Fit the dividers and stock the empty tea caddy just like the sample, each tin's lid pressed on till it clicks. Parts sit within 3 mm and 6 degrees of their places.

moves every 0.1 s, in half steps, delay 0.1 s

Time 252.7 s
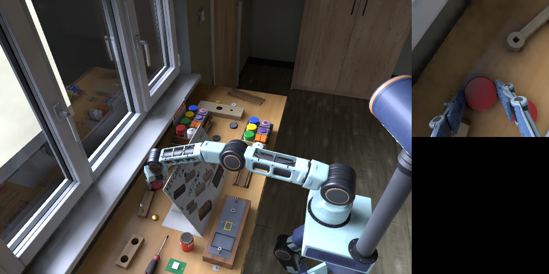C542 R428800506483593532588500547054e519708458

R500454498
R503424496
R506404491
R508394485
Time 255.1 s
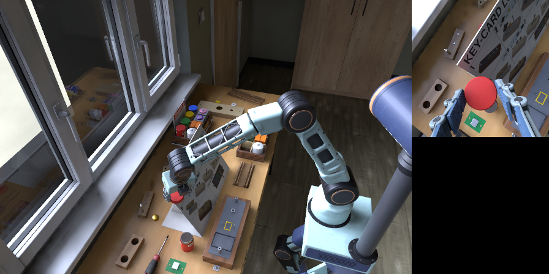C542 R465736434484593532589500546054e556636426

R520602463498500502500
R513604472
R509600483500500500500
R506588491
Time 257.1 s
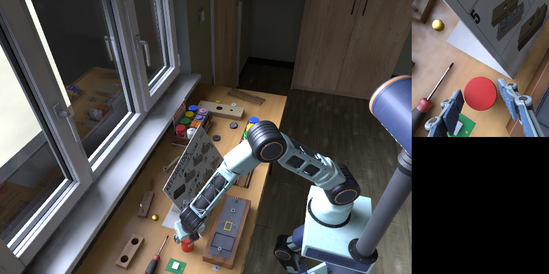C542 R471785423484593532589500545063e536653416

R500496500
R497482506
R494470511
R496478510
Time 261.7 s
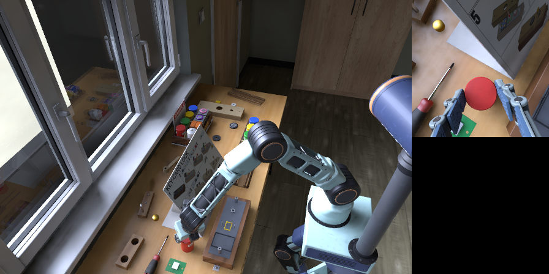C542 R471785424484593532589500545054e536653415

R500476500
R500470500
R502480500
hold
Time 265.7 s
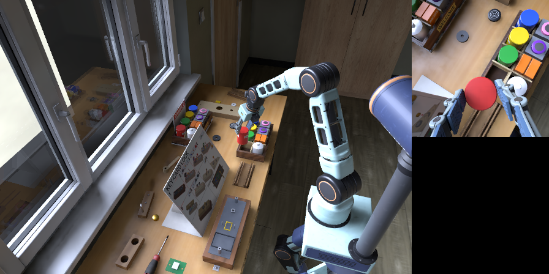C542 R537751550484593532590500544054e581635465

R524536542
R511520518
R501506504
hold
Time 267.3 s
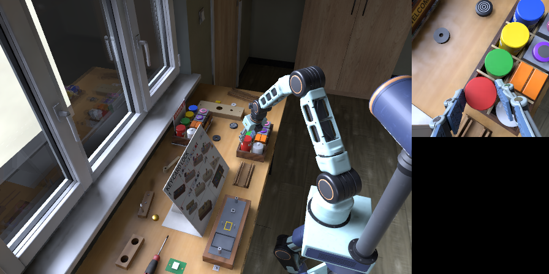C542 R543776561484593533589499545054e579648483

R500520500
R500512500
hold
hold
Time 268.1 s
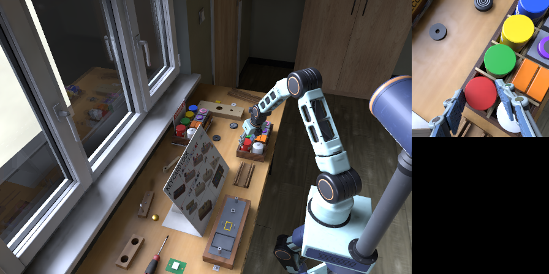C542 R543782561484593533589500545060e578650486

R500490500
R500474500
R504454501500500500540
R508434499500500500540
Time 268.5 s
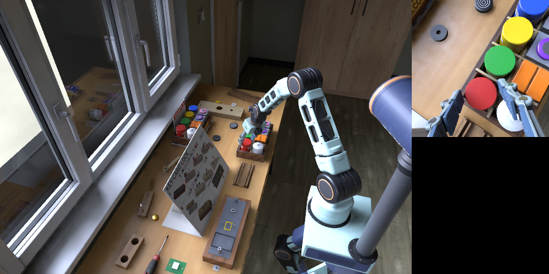C542 R543779561484593533589500545063e578649485

R520422499500500500540
R535418499498500500540
R546422501498500500540
R554428502500500500540
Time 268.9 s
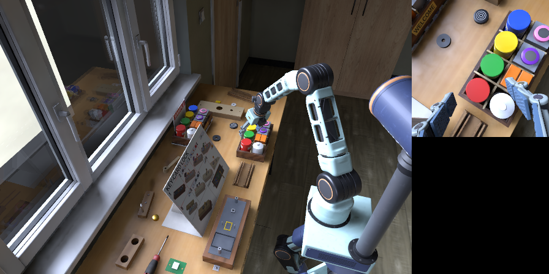C542 R547763560484593533589500545095e584641477

R551446500500500500529
R544460501
R528476500
R512490500
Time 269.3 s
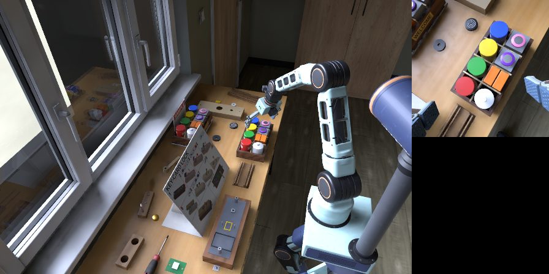C542 R558750561484593533589500545138e592635470

hold
hold
hold
hold
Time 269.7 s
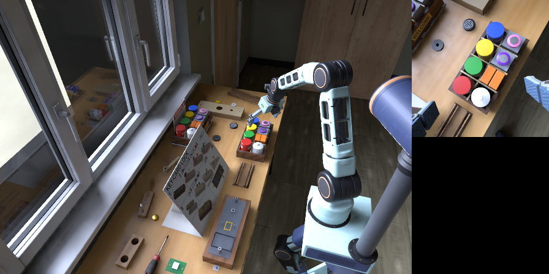C542 R560749560484593533589500545138e593634469

hold
hold
hold
hold
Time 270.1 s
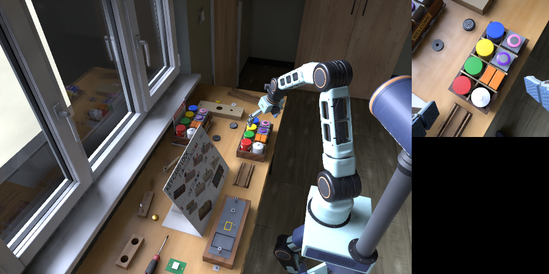C542 R560749560484593533589500545138e593634469

hold
hold
hold
hold
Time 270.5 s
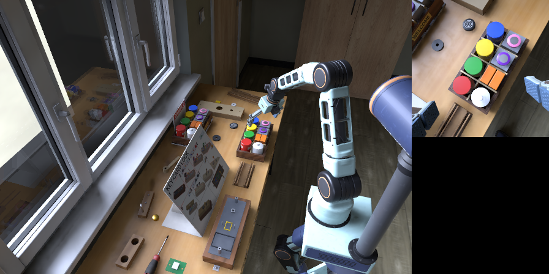C542 R560749560484593533589500545138e593634469

done
